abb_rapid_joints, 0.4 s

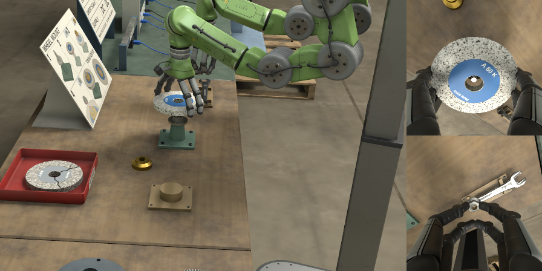R joints -5 -20 84 41 131 133 -123, 495 -164 121, 0 0 -100, -20 -98 0, 14, tips 19 -15 146, 18 16 146, -18 7 142, -18 -4 143. L joints -8 -20 76 54 123 144 -81, 479 144 127, -1 0 -100, 85 -52 -1, 126, tips 19 76 144, 18 -77 144, -18 -78 144, -18 78 144. Torso joints 821. Base. Camera -59 1766 895, 24 -86 -45, -95 -30 6
T_ROB_R: MoveAbsJ [-4.6,-20.0,84.1,41.2,130.8,133.4,-123.2], vmax, fine, tool0;
T_ROB_R: g_MoveTo 14.2;
T_ROB_R: Set_thumb [18.9,-14.6,146.4];
T_ROB_R: Set_index [18.4,15.6,146.3];
T_ROB_R: Set_middle [-18.4,6.9,142.4];
T_ROB_R: Set_ring [-18.4,-4.1,142.6];
T_ROB_L: MoveAbsJ [-7.6,-19.8,76.2,54.4,122.9,144.3,-81.0], vmax, fine, tool0;
T_ROB_L: g_MoveTo 126.1;
T_ROB_L: Set_thumb [19.1,76.4,143.9];
T_ROB_L: Set_index [18.4,-77.4,143.7];
T_ROB_L: Set_middle [-18.4,-77.5,143.7];
T_ROB_L: Set_ring [-18.4,77.6,144.0];
Set_torso [820.7];
Set_base [0.0,0.0,0.0];

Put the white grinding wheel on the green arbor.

T_ROB_R: MoveAbsJ [-4.6,-20.1,84.2,41.3,130.9,133.4,-123.1], vmax, fine, tool0;
T_ROB_R: g_MoveTo 0.3;
T_ROB_R: Set_thumb [18.5,-0.6,140.6];
T_ROB_R: Set_index [17.4,-9.4,133.3];
T_ROB_R: Set_middle [-18.4,-4.9,136.6];
T_ROB_R: Set_ring [-18.4,8.2,136.4];
T_ROB_L: MoveAbsJ [-7.5,-19.7,74.5,55.3,124.0,142.8,-80.0], vmax, fine, tool0;
T_ROB_L: g_MoveTo 122.8;
T_ROB_L: Set_thumb [18.3,51.8,150.1];
T_ROB_L: Set_index [18.4,-36.4,151.7];
T_ROB_L: Set_middle [-18.4,-35.0,151.7];
T_ROB_L: Set_ring [-17.4,29.7,151.9];
